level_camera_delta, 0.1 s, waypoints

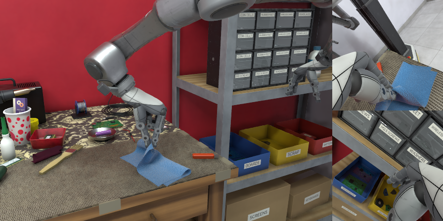R 506 308 1144, 0 100 0, -45 0 89, 104, tips 9 -10 133, 25 112 135, 7 113 135, -11 113 131. L -41 330 765, 1 100 0, -100 1 -8, 0, tips 18 -45 136, 19 -59 137, 7 -49 68, -12 -47 60. Camera 1148, 0 30 95, 100 0 0

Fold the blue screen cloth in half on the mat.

R501500500500500500500 L498500501t503474490i503526489m500501501r500501500
